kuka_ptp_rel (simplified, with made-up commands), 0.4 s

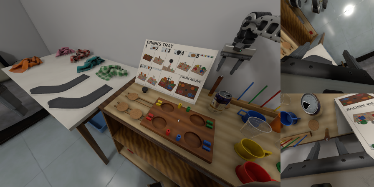R joints 112 57 -115 43 -77 94 -151, 488 -559 188, 0 1 -100, 70 71 0, 50. L joints 135 70 -113 118 -68 100 -133, 345 300 244, 0 0 -100, 0 100 0, 110. Torso joints 342. Base. Head -13 41. Camera 122 -19 443, 73 -16 -66, -22 -98 0

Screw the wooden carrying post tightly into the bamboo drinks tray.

R: PTP_REL {A1 -1.35, A2 0.63, A3 0.13, A4 0.95, A5 0.12, A6 -1.49, A7 0.36}
